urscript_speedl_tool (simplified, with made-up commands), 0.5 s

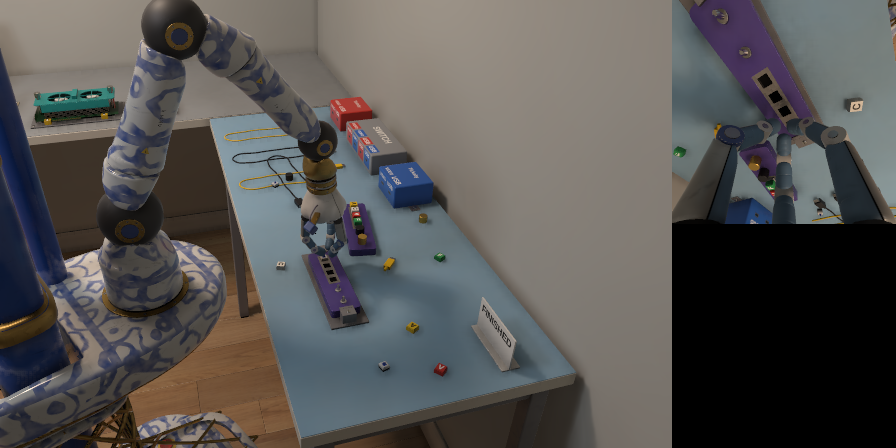R -11 745 1025, 7 100 2, -71 4 70, 9, tips 0 -13 146, 11 6 146, -10 6 146. Base. Camera 806, 1 55 83, 100 -1 0

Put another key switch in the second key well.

speedl(in_tool([0.082, -0.242, -0.035, 0.44, -0.44, 0.22]), a=5)
rq_move(208)
set_thumb([0.000, -0.003, 0.000])
set_index([0.003, 0.002, 0.000])
set_middle([-0.003, 0.002, 0.000])
set_base([0.000, 0.000, 0.000])
